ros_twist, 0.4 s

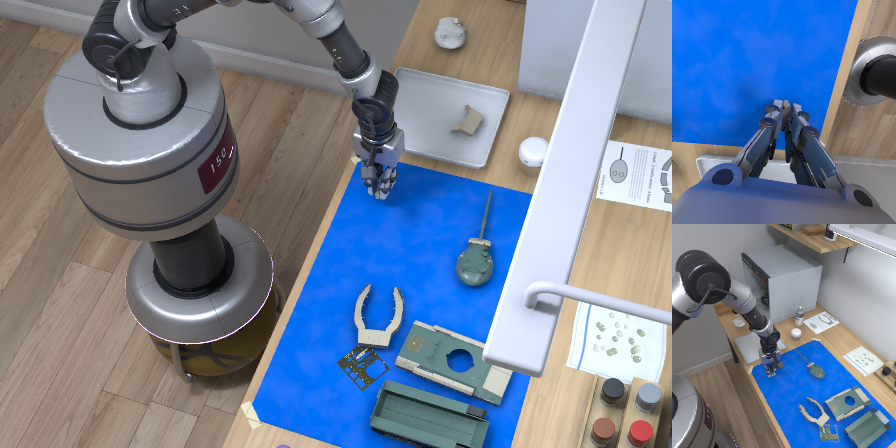R 478 53 55, 0 1 -100, -99 13 0, 11. Camera 912 -1026 1657, -25 50 -83, 94 34 -8

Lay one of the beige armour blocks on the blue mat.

twist: {linear: {x: 0.002, y: -0.014, z: -0.064}, angular: {x: 0.00, y: 0.00, z: 0.00}}
gripper: {position: 0.009}
